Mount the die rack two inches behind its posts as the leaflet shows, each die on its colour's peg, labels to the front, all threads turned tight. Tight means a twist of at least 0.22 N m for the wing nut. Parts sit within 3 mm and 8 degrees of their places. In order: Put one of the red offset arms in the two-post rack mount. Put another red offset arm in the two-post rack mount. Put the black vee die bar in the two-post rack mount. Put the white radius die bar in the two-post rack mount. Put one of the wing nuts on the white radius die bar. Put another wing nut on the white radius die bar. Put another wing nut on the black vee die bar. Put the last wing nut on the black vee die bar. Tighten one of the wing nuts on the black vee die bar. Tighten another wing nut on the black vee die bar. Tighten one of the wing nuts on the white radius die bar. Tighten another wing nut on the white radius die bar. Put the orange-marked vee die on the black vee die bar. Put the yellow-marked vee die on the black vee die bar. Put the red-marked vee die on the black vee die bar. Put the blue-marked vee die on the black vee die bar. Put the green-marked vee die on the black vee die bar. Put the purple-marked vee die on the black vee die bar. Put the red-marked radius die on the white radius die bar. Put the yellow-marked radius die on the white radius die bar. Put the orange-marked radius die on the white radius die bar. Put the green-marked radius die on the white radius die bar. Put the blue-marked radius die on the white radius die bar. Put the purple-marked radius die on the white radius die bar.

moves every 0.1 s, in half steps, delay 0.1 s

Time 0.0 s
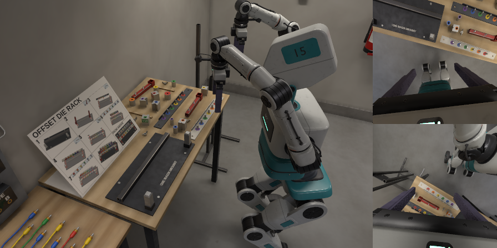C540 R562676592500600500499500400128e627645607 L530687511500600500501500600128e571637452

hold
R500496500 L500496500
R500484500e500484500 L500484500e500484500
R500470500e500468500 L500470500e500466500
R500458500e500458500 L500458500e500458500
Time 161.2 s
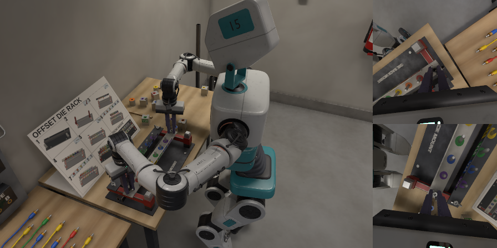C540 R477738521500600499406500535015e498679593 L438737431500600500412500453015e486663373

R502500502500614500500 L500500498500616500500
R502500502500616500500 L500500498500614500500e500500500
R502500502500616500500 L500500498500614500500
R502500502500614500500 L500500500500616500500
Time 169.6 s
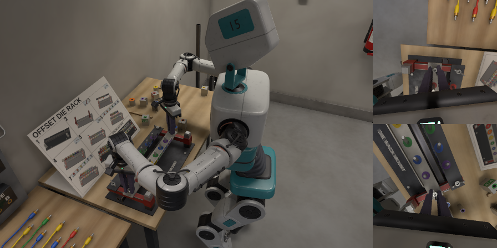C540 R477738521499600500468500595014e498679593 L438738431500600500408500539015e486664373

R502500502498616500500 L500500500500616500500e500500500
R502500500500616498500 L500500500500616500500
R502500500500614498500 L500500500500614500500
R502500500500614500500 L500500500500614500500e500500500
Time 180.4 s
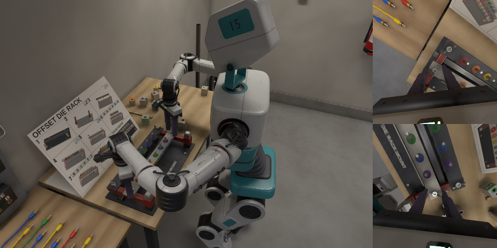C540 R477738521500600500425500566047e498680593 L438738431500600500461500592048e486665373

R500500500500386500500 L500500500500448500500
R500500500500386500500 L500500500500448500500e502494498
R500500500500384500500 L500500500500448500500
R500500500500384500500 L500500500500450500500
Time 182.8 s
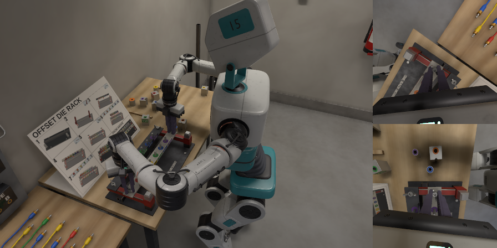C540 R477739521500600500579500438015e498680592 L438739431500600500404500472015e486664374

R500500500500604500500 L500500498500552500500
R500500500500612500500 L500500498500556500500
R500500500500614500500 L500500498500556500500
R500500502500614500500 L500500498500556500500
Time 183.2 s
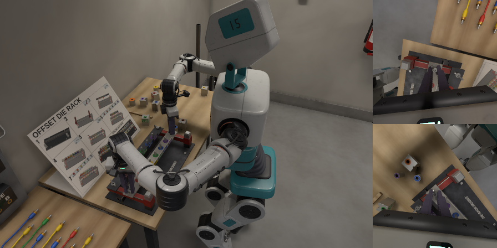C540 R477739521500600500507500400015e498680592 L438739431500600500401500513015e486664373

R500500502500614500500 L500500498500556500500
R500500502500616500500 L500500498500556500500
R500500502500616500500 L500500498500556500500e500496502
R500500502500614500500e502496502 L500500498500556500500
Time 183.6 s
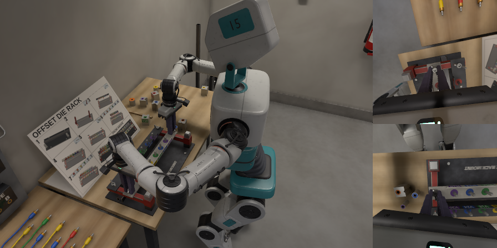C540 R477739521500600500427500431015e498680593 L438739431500600500416500554015e486664373

R500500502500614500500 L500498498500556500500
R500500502500614500500 L500498500500556500500
R500500502500614500500 L500498500500556500500
R502500502500614500500 L500498500500556500500
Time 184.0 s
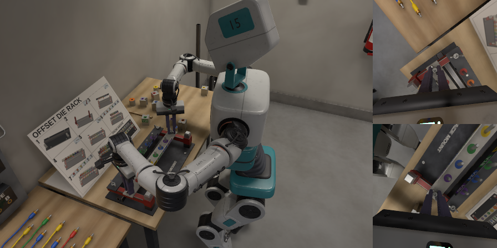C540 R477739521500600500401500512015e498680593 L438739431500600500445500584015e486664373

R502500502500612500500e501492504 L500498500500554500500
R502500502500592500500 L500498500500544500500e500498502
R502500502500566500500 L500498500500532500500
R502500502500536500500 L500498500500520500500
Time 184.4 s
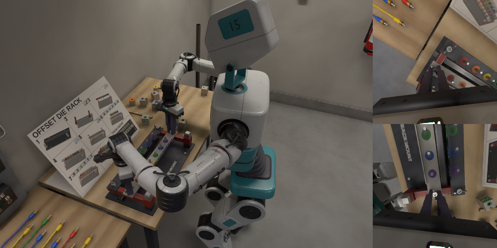C540 R477739521499600500430500572015e498679593 L438739431500600500474500597015e486664373

hold
hold
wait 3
R502500502500502498533 L500498500500502500533
hold
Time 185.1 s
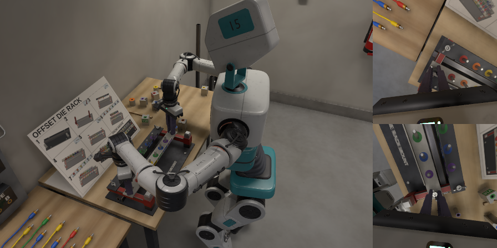C540 R477739521499600500434500575015e498679593 L438739431500600500477500597015e486664373

hold
hold
hold
hold
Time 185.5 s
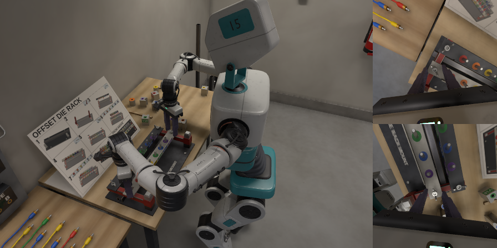C540 R477739521500600500434500575048e498679593 L438738431500600500478500598048e486664373

hold
hold
R500488500 L500486500
R500474500 L500472500500500500510
R501458504 L501458506500498502500
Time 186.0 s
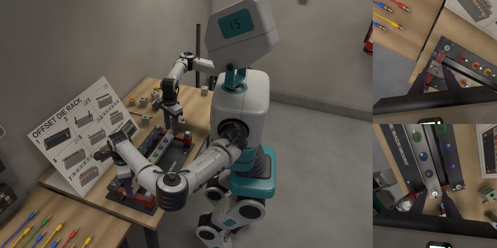C540 R477737521500600500434500575048e498678593 L438736431500600500478500598048e486664373

R506450513 L507454517500492500500
R513458534 L517468545500482500500
R519472560 L527486573500470500500
R525474585 L537494597500458500500
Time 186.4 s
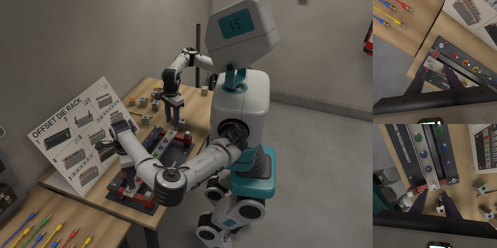C540 R479728526500600500434500575048e500674596 L441728438500600500468500595058e485661375

R531472598e579484577 L543496612500452500500e451464567
R536472605e593476578 L546496619500448498500e451458577
R536470607e599482568 L546494617502448498500
R536470607 L546494617502448500500
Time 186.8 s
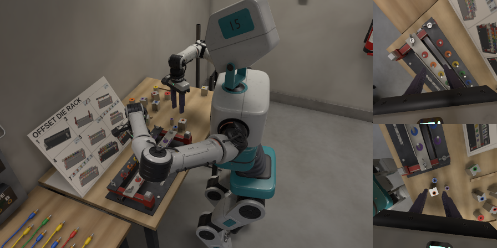C540 R487720552500600499434500575048e523670616 L452727466500600499432500573058e472652395

R536472607 L546494619502448500500
R535472609 L546494621502448500500
R534472607 L546496619502448500500e482470615
R530474594 L546496619502448500500e492470616
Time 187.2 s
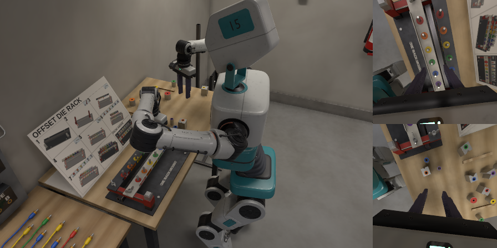C540 R495714575500600499434501575048e547671626 L462726493500600499409500541058e465645419

R526478579 L544494616502450500500e500478615
R518484555 L540494608502454498500e508484605
R511492532 L534496592502458500500
R504496515 L524498567502470500500
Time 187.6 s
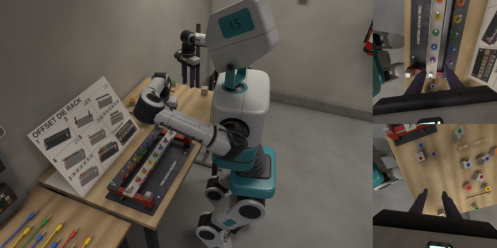C540 R499710588500600499434501575048e558671627 L471725516500600499400500506058e467641444

L514498541504484501500
L505498517504492501500
hold
L500500500
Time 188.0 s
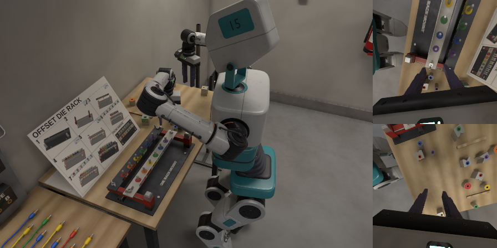C540 R499710589500600499434500575048e558671627 L474725522500600500400500498058e468641449

hold
B500500499
B500500490
B500500475
B500500459
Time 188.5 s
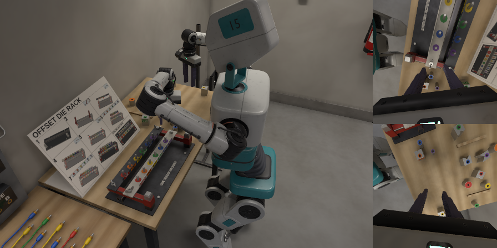C540 R501710590500600500436500577048e559671627 L474725523500600500400500500058e467641449

R502500502 L502500502 B500500446
B500500438
R502500500500502500500 B500500435
B500500438
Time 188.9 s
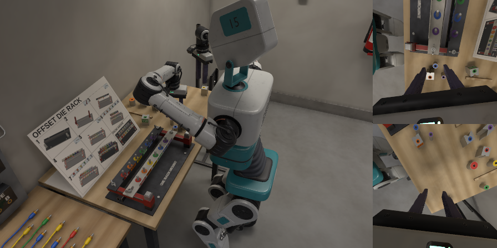C540 R523710600500600500453500588048e588671624 L483725540500600500402500520058e461641470

B500500447
B500500460
B500500475
R498500500
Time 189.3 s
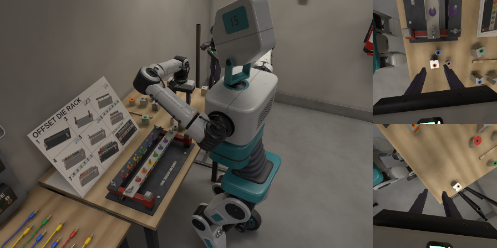C540 R538710604500600500465500594048e606671620 L490725550500600500406500533058e460641483

R496500499500498500500 L498500498
hold
R500500500
hold
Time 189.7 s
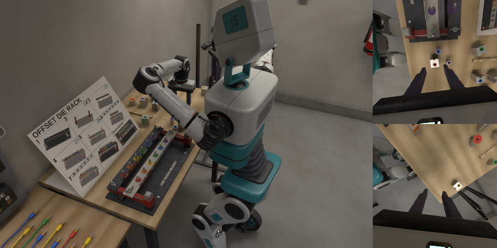C540 R537710604500600500464500593048e605671620 L490725550500600500405500533058e460641483

hold
hold
L500510500
L500524500
L502542500
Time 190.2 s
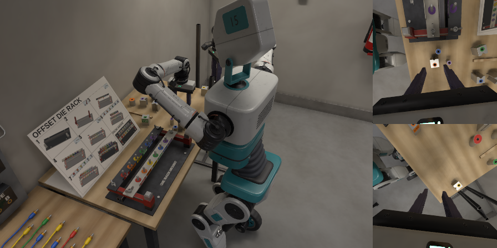C540 R538710604500600500464500593048e606671620 L490727550500600500405500533058e459642483

L500554500
L500546500
L500530500
L500514500
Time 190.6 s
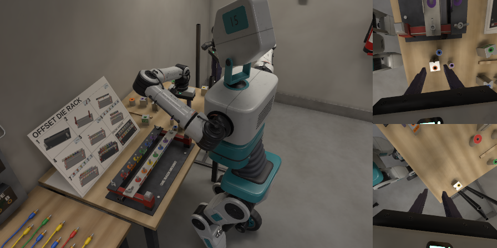C540 R538710604500600500464500593048e606671620 L490737550500600500405500533058e458646486

hold
hold
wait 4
L500514500
L500530500
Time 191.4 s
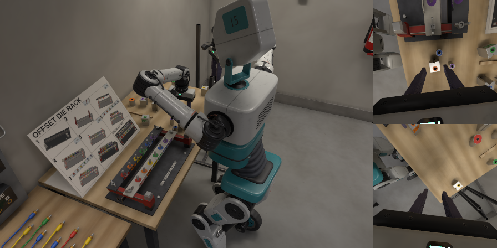C540 R538710604500600500464500593048e606671620 L490738550500600501405500533058e458647486

L500546500
L500554500
L500546500
L500530500
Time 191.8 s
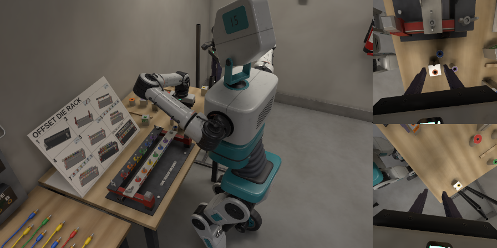C540 R538710604500600500464500593048e606671620 L490747549500600500406500533058e458651488

L500516500
hold
hold
L500498500500500500460
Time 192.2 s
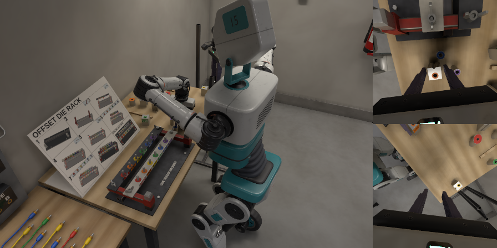C540 R538710604500600500464500593048e606671620 L490751550500600500406500533058e458654489

L500498500500500500460
L500500500500500500460
L500500500500500500460
L500500500500500500490
L500500500500500500490
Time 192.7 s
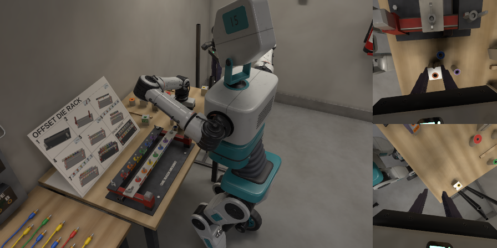C540 R538710604500600500464500593048e606671620 L490751550500600500406500533038e458653489

L500500500500500500490
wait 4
L500486500
L500470500
L496440497500502500500
L491412491500506500500e501452470
L477400476500514500500
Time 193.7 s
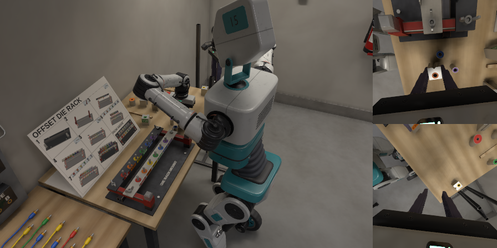C540 R538710604500600499464500593048e606671620 L490742549500600500406500534038e458647485

L462402458500522500500
L445422437500532500500
L431446422500540500500
L423472413498544500500
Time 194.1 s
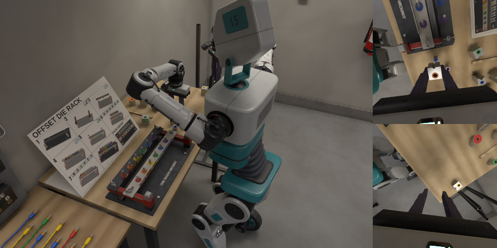C540 R538710604500600499464500593048e606671620 L482725540500600501413499549038e453642472

L419488408498546500500e469516392
L422498405498548500500e477522389
L424500403500552502500e487526391
L427502401498554502500e493532390
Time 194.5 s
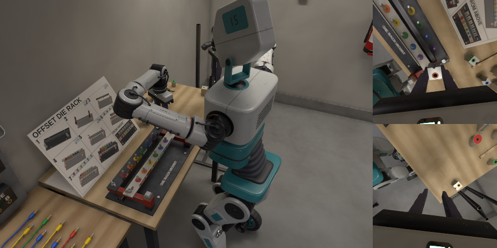C540 R538710604500600499464500593048e606672620 L463721517500600501439500579038e446647440

L429502402498556500500e503536393
L431506398498558500500e511542394
L435506397498560502500e520538398
L440508395498562502500e528540403
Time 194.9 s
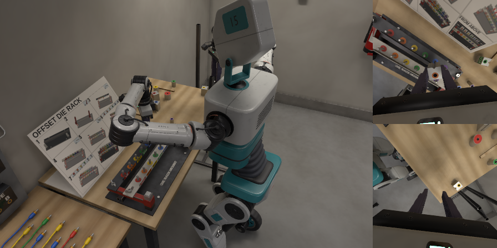C540 R538710604500600499464500593048e606672620 L449722498501600501473499596038e447654422

L442508396498564502500e535540406
L449508403498560500500
L459508414498552500500
L471506441498536502500
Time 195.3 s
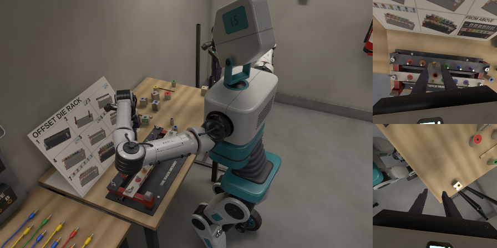C540 R537710604500600499464500593048e606671620 L436724473501600501525499597038e456664399

L481502465498522502500
L490500484498512500500
L497498495500504500500
hold
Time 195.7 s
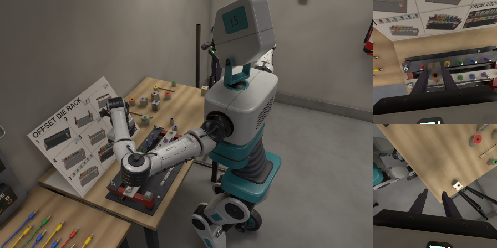C540 R538710604500600500464500593048e606671620 L432725466501600500539500592038e458666396

hold
hold
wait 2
L502506500
L502514502
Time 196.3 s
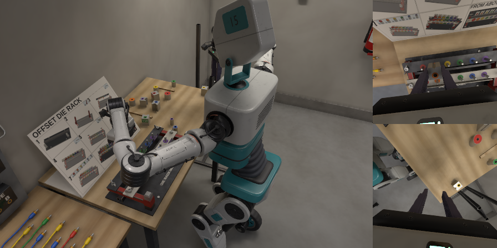C540 R537710604500600500464500593048e606671620 L432725466500600500539500592038e458666396

L500516500
L500516500
L500522500
L500526500
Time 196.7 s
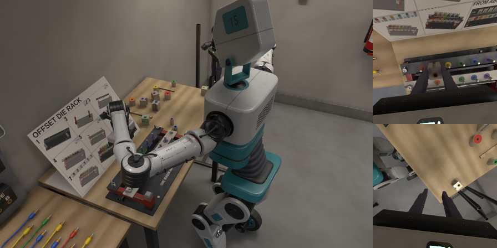C540 R537710604500600500464500593048e606671620 L432730466500600500539500592038e458668396

L500522502
L502514500
hold
L500500500
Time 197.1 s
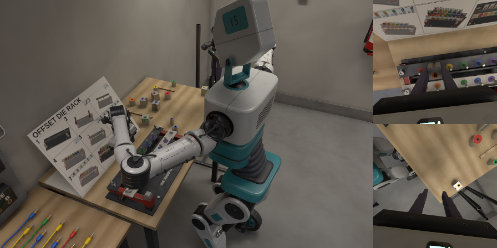C540 R538710604500600500464500593048e606671620 L432735466500600500539500592038e458669396

hold
hold
L500502500500500500510
L500502500500500500509
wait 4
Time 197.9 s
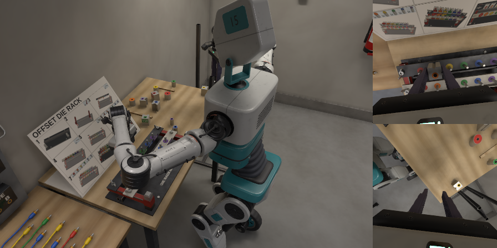C540 R538710604500600500464500593048e606671620 L432735466500600500539500592047e458669396

hold
hold
R497504504500508500510 L500490500
R497508508500518500500 L500476500
R494514515500534500500 L500454500
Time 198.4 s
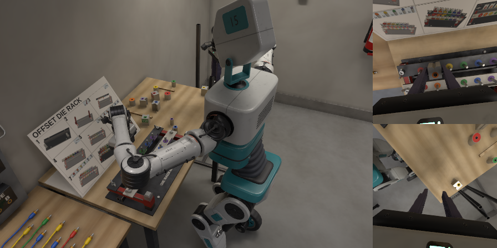C540 R537711605500600500470500596048e606672620 L432733466500600500539500592047e458668396

R490520523500548500500 L504438501
R487526528500560500500 L518436499e504480499
R487528530500570500500 L535440495
R487530530500572500500 L548444493
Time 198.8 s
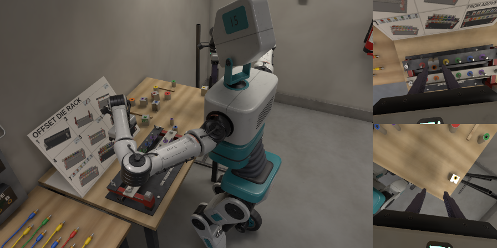C540 R535717611500600499515501599058e605673620 L436719466500600500539500592047e459665395

R485530532502572500500 L550450494
R485530532502572500500 L537464494
R487530532502572502500 L523480496
R487532532502572502500 L510492500
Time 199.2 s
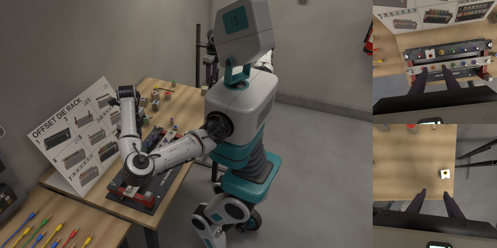C540 R531723618500600500566500575058e604675620 L445711465500600500539500592047e460664394

R487530532500572500500e494500499
R485530532500572500500 L500500500
R485530532502572500500
R487530530502572500500
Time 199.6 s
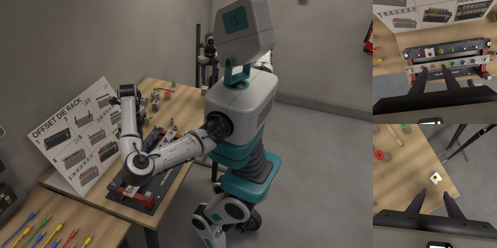C540 R528730625500600500596500529058e602676621 L445710465500600500539500592047e460664394

R487530530500572500500
R487528528500566500500
R488522524502554500500
R493514517502538500500
